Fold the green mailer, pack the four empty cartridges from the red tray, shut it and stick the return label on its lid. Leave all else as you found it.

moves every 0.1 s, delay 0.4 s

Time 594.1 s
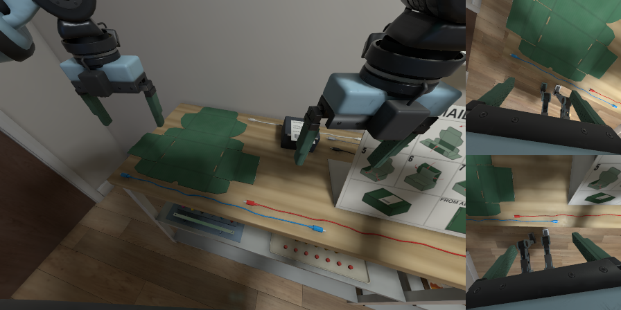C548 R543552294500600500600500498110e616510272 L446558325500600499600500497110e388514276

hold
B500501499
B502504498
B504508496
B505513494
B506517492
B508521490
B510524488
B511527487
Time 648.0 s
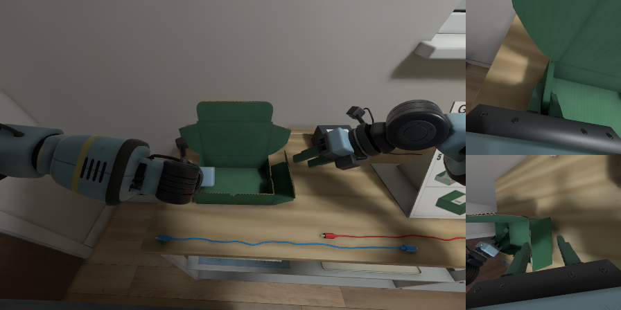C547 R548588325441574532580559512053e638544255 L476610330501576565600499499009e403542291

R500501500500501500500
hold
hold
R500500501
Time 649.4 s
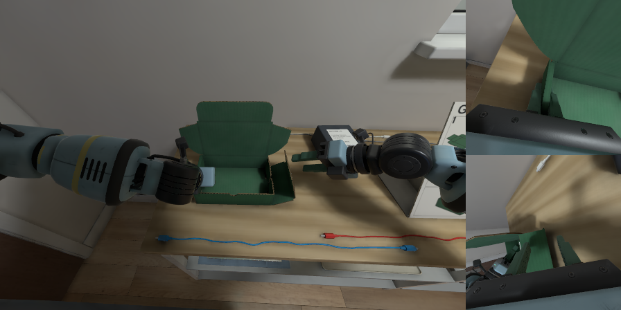C547 R548594329436564543571571499053e639547252 L476610330501576565600499499009e403542291

R479502501e491500514
R479495501
R482490501
R485489501
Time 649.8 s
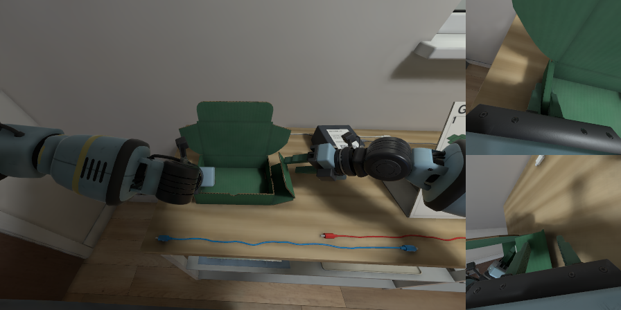C547 R543599330436564542571571500053e636550257 L476610330501576565600500499009e403542291

R485489501
R484490501
R483493501
R482496501500500498500
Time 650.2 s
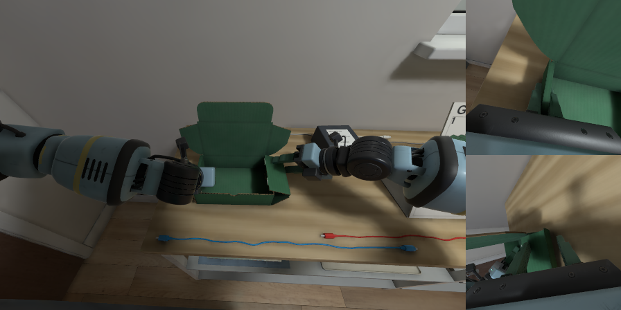C547 R534597331436564542571571500053e632550264 L476610330501576565600500499009e403543291

R486500501500500489500
R490504501500500478497e476483527
R494505501499500473500e469477531
R496505501499500472500e466477530
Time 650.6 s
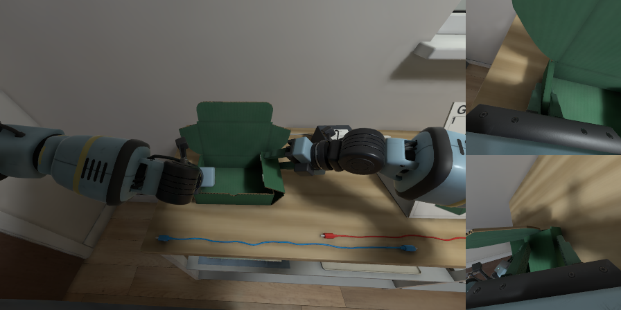C547 R527593331436564542571570500053e628550268 L476610330501576565600499499009e403543291

R498506501499500472500e461479529
R498506501499500472500e458479527
R499507501499500474500
R500508501499501478494
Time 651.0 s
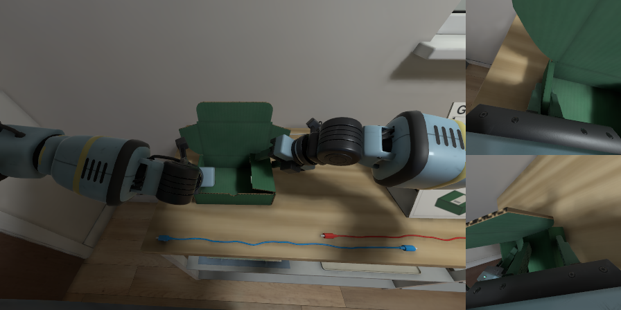C547 R523594331459581543589545500050e616542280 L476610330501576565600499499009e403543291

R502510500499501487500
R502512500500500495487
R505514500 L499505501504500500500
R503515499500499501487
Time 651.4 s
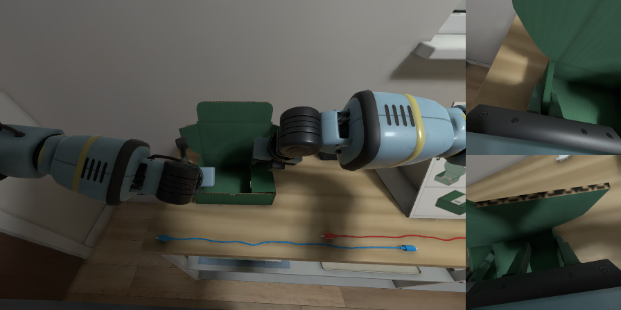C547 R523597331489590543599512500050e603536288 L476610330501576565600499499009e403543291

R505513501505500500500
R504514502511500500493
R505513505518500499500e503509499
R504515507521500499493e501514500
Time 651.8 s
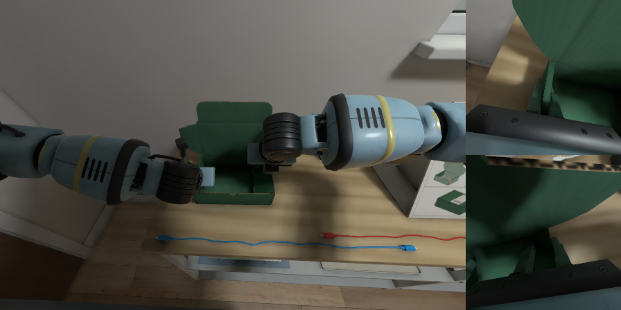C547 R524601331501590543600500499033e598536290 L476610330500576565600500500009e403543291

R504518506514500499500e498514501
R504519503505501499500
R503516502
R503509501500501499491
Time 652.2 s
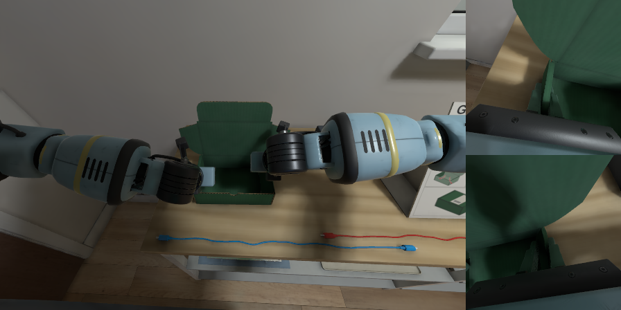C547 R526603332500582557600500500020e600538290 L476610330500576565600500500009e403543292

hold
hold
hold
R500512501500501499495
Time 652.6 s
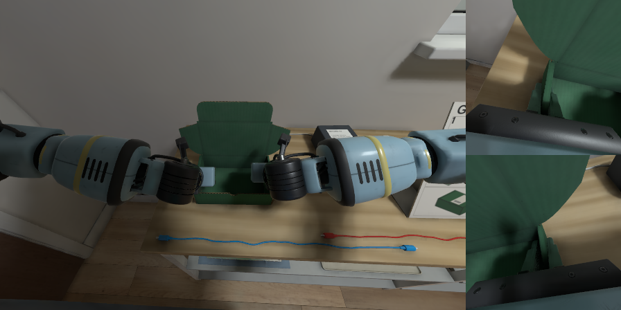C547 R527607333500574567600501500014e600542289 L476610330500576565600500500009e403543291

R500516501
R499519501
R499521501500500499504
R499521501
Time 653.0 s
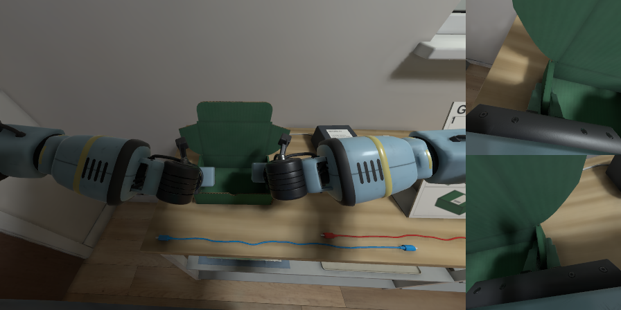C547 R527607333499574567600501500011e600542289 L476610330500576565600500500009e403543291

R499520501501500499509
hold
hold
hold
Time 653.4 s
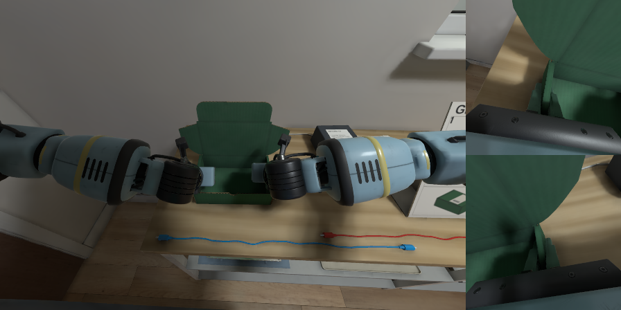C547 R527608333500575566600501500010e600543290 L476610330500576565600500500009e403543292

R499516502503501499510
hold
hold
hold
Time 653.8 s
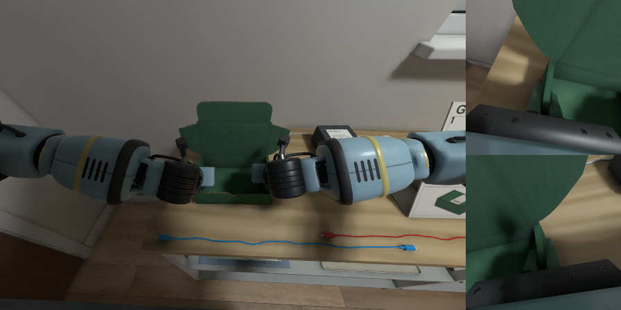C547 R527609333499576565600501500011e600543290 L476610330500576565600500500009e403543292

hold
R500515502504501498492
hold
hold
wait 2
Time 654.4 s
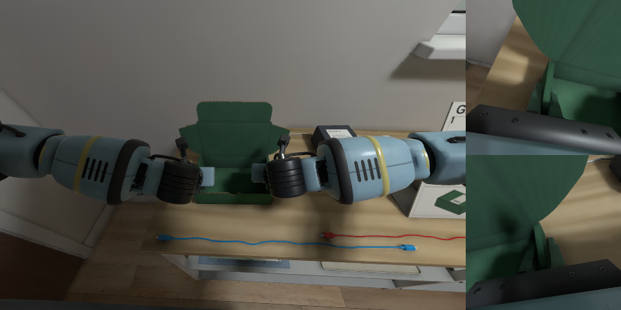C547 R527609333499576565600501500021e600543290 L476610330500576565600500500009e403543292

R499504502504501499511 L500500502503501500515
R499493501503501499533 L500494501503501500537e500495500
R499487498 L500489497e498493499
R500487494 L500489493e498494499
R501492495 L500493494
R501498498 L500498498
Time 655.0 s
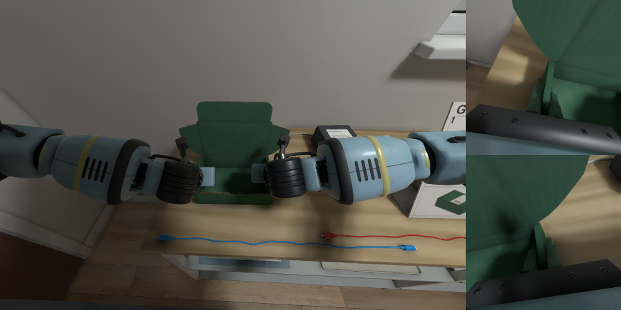C547 R526608332499576564600501501025e600542289 L476609330500576565600500499017e403541291

hold
hold
hold
hold
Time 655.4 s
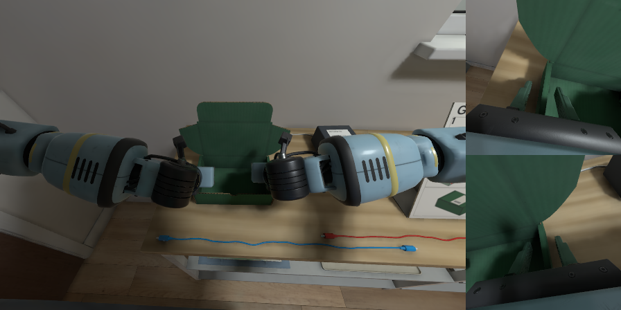C547 R527604331500575566600500500046e601540289 L476606327501575567600500499046e402540291

hold
R500501499 L500500499
hold
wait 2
R500489491499500500500 L499490492499499500500
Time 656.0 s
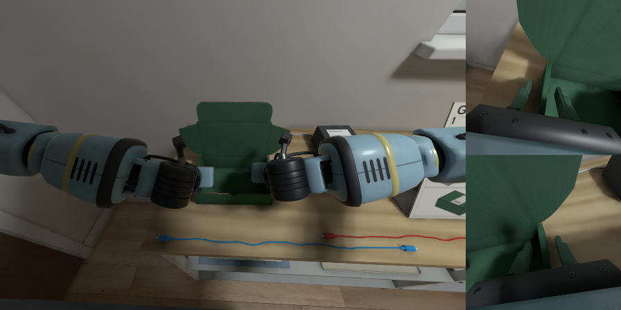C548 R527604331500574567600500500046e601541289 L476606328501574567600500499046e402540291

R501477482496500500500e505484497 L498478483496499500497
R507467475491500500500e513473492 L491467476491500500500
R516463471486500500506e521471486 L480462473485499500494
R531463471479500500500 L466463473478499501500
R545466472472500501511 L455467474472500501493
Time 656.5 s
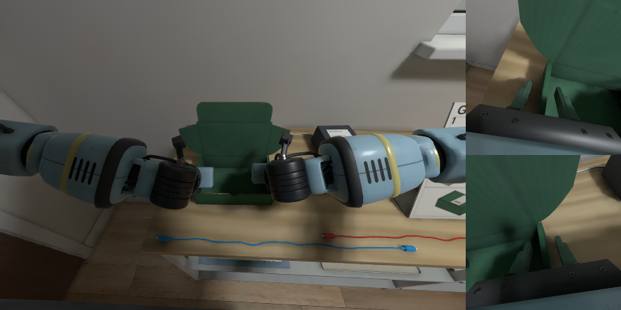C548 R527601328500575566600500500046e602537288 L476603325500575566600500499046e401537290

R550466473469501501500 L450467476470500500500
R549468473469500501500e531487468 L451468476470500500496
R542472477473500501500e523491474 L458472479474500500500e476492473
R533478483479500501500 L467478484480500500500
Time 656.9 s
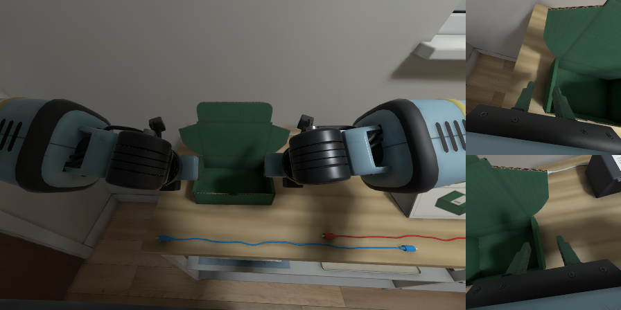C548 R537586316501589546600499500057e616527278 L465587314499589545600500500031e387526279

R519488491488500501500 L482488492488500500500
R507496497496500500503 L493496498
hold
hold
